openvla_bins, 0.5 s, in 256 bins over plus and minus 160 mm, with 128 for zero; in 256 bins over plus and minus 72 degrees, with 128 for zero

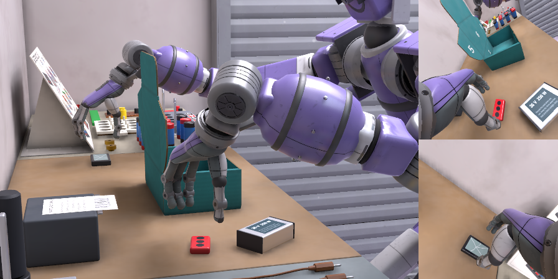R -276 -13 1536, 1 98 21, -97 6 -22, 66, tips 15 6 124, 21 87 126, 4 87 125, -13 88 122. L -12 106 972, 1 98 21, 60 16 -79, 72, tips 15 -3 125, 21 -90 125, 4 -90 125, -13 -91 121. Base. Camera 1197, -1 -98 -21

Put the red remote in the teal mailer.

129 162 135 128 128 128 176 128 128 128 128 128 128 128 128 128 128 128 128 128 141 130 129 179 139 193 128 128 128 128 128 128 128 128 128 128 128 128 128 128 128
